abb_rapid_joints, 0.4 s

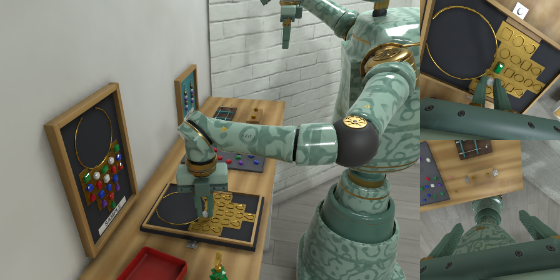R joints 126 31 -79 117 -101 126 -134, 333 -100 300, 0 0 -100, 0 -100 0, 110. L joints 73 71 -66 79 117 -109 -34, 473 529 42, -1 1 -100, -97 -25 1, 14. Torso joints 322. Base. Camera 301 1080 558, 23 -84 -49, -97 -25 -4
T_ROB_R: MoveAbsJ [125.7,31.5,-78.8,116.6,-100.7,125.8,-133.6], vmax, fine, tool0;
T_ROB_R: g_MoveTo 110.0;
T_ROB_L: MoveAbsJ [72.7,71.3,-65.9,78.8,117.1,-109.1,-34.5], vmax, fine, tool0;
T_ROB_L: g_MoveTo 14.3;
Set_torso [322.2];
Set_base [0.0,0.0,0.0];

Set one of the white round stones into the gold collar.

T_ROB_L: MoveAbsJ [71.3,71.1,-65.9,78.3,115.9,-107.0,-35.7], vmax, fine, tool0;
T_ROB_L: g_MoveTo 8.0;
Set_base [0.0,0.2,0.0];
